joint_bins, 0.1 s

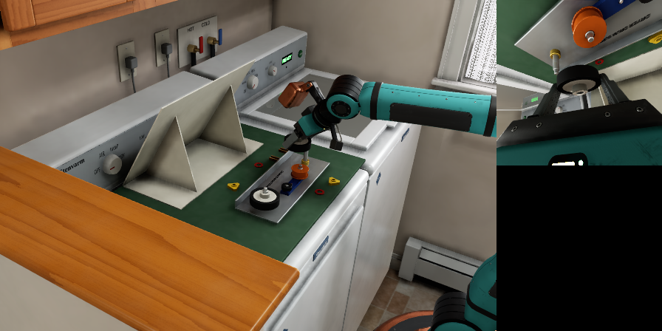R joints -8 -20 113 -19 52 32, 585 17 109, 60 -18 -78, 29 96 0, 74. Camera 56 1133 743, 45 -73 -51, -84 -54 3

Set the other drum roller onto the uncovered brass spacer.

131 128 130 130 127 126 148
